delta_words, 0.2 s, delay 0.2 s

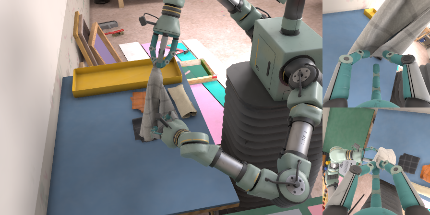R -35 542 914, -27 85 -46, 1 48 88, 0, tips 0 -7 147, 8 6 149, -5 2 148. L -35 757 847, -40 41 82, 30 -79 54, 35, tips 0 25 147, 22 -13 147, -22 -13 147. Base. Camera 961, -3 62 78, 100 5 0

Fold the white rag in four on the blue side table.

R right 0 open 16t500517490i475485482m521489484 L right 3 away 9 tipnear 1 cw 6i500500500m499500499 B500500500
